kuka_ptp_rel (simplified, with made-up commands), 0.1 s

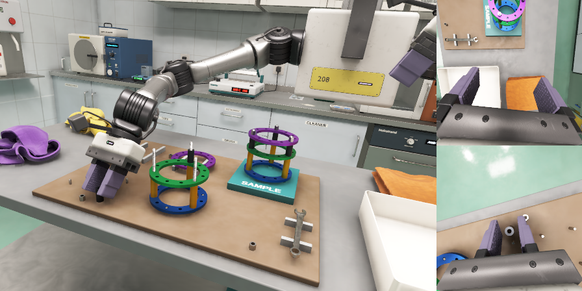R joints 57 51 -61 75 -129 53 32, 683 -444 39, 61 -6 -79, -11 -99 0, 30. L joints 76 31 -52 115 -80 97 -18, 435 64 295, -7 -45 -89, -98 19 -1, 94. Torso joints 338. Camera 1055 -87 317, -89 -29 -34, -34 94 8

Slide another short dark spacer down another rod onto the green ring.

R: GRIP(24.9)
